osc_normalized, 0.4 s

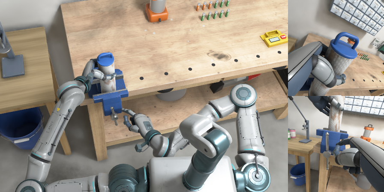R 353 191 937, 28 60 -75, 92 5 38, 0, tips 33 78 94, 29 110 116, 6 29 74, -8 26 69, -19 29 64. L 516 250 1102, 32 -85 -43, -94 -35 -1, 46, tips 16 -15 122, 21 -77 123, 4 -74 123, -12 -78 119, -28 -77 107. Camera -245 218 2124, 53 -8 -85, -5 -100 6

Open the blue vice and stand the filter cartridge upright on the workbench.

[0.007, 0.158, 0.053, 0.000, 0.000, 0.000, 1.00, 0.000, 0.000, 0.000, 0.000, 0.000, 0.000, 0.000, 0.000, 0.000, 0.001, 0.001, -0.007, 0.000, 0.000, 0.000, 0.000, 0.000, 0.000, 0.000, 0.000, 0.000, 0.34, 0.000, 0.000, 0.000, 0.000, -0.010, 0.004, 0.000, 0.000, 0.000, 0.000, 0.000, 0.000, 0.000, 0.008, 0.003]
